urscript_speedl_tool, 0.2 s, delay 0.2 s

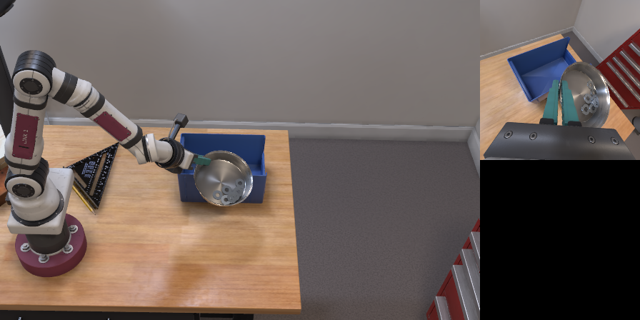R -57 1118 999, 48 71 52, 79 -10 -60, 6. Camera 1316, 2 74 67, 100 -3 0

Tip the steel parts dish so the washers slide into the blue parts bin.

speedl(in_tool([0.153, -0.123, 0.079, 0.27, 0.07, 0.42]), a=5)
rq_move(255)
